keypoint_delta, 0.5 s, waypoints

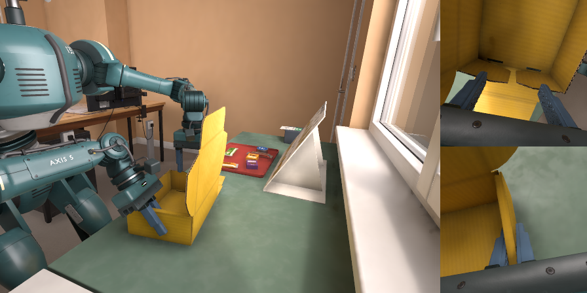R -117 345 474, 55 82 -13, -23 0 -97, 9. L -71 299 703, 1 100 -1, -97 1 24, 78. Base. Camera 380, 1 30 95, 100 -3 0

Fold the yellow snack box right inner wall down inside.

R501499501499499494503500512 L501503498493499503502500501 B500500500
